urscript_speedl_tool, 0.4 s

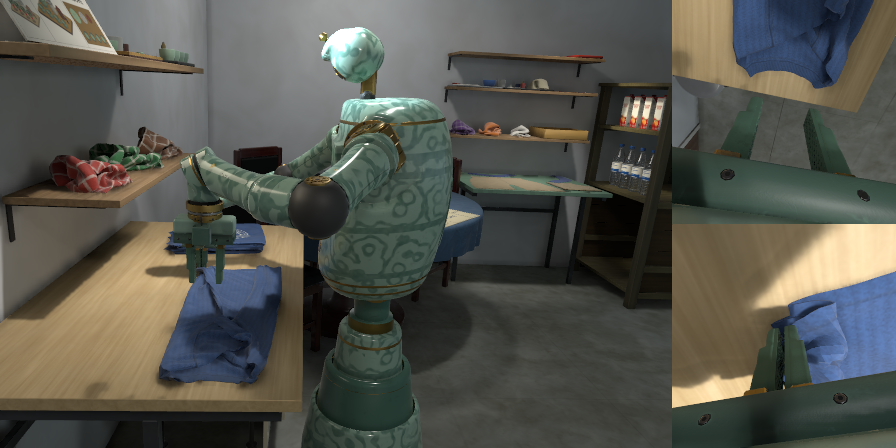R -399 579 1538, -1 100 -1, 100 1 4, 4. L -237 373 944, -1 100 1, 100 0 5, 41. Base. Camera 1397, 1 26 97, 100 -5 0

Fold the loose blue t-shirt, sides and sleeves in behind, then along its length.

speedl(in_tool([0.007, -0.012, -0.084, 0.00, 0.00, 0.00]), a=5) # right
rq_move(243) # right
speedl(in_tool([0.000, 0.000, 0.000, 0.00, 0.00, 0.00]), a=5) # left
rq_move(160) # left
set_base([0.000, 0.000, 0.000])
